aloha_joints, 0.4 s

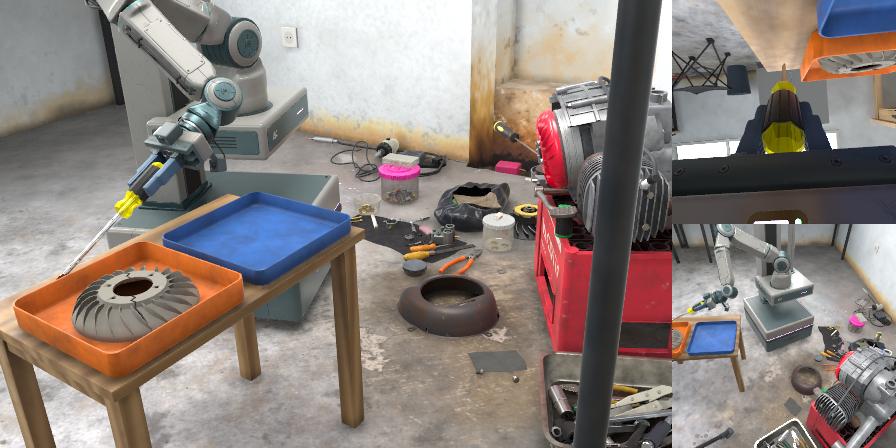R joints 116 57 58 121 43 -81 133, 123 -588 528, -34 -84 -42, 92 -38 1, 31. Torso joints 107. Base. Camera 746 -1589 952, -25 87 -42, 97 25 -6
[2.031, 0.999, 1.010, 2.115, 0.758, -1.414, 2.313, 0.28, 0.107, 0.000, 0.000, 0.000]

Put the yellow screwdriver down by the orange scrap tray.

[2.021, 1.016, 0.997, 2.117, 0.744, -1.424, 2.326, 0.25, 0.107, 0.000, 0.000, 0.001]
